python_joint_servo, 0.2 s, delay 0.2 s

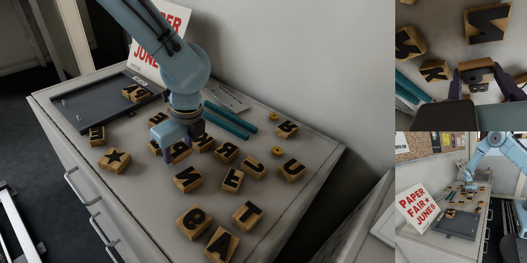R joints -4 44 -21 103 13 43 49, 565 -100 37, 0 -1 -100, -100 4 0, 49. Torso joints 410. Base. Camera 305 -387 434, 53 52 -67, 71 -70 2
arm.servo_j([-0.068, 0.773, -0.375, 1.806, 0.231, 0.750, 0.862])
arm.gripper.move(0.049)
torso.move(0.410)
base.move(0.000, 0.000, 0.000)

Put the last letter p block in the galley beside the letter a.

arm.servo_j([-0.203, 0.737, -0.408, 1.777, 0.191, 0.833, 0.960])
arm.gripper.move(0.040)
